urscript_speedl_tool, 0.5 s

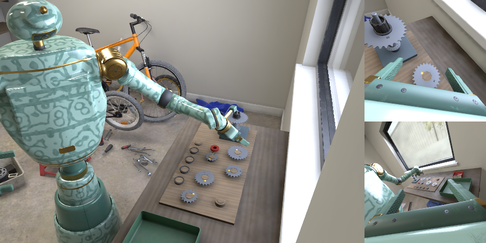R -483 568 603, 93 7 36, 34 19 -92, 110. L 257 805 1081, 62 70 36, 46 5 -88, 110. Base. Camera 919, 0 56 83, 100 0 0

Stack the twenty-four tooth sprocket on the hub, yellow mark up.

speedl(in_tool([0.000, 0.000, 0.000, 0.00, 0.00, 0.00]), a=5) # right
rq_move(0) # right
speedl(in_tool([-0.057, 0.021, 0.044, -0.04, 0.01, 0.04]), a=5) # left
rq_move(0) # left
set_base([0.000, 0.000, 0.000])
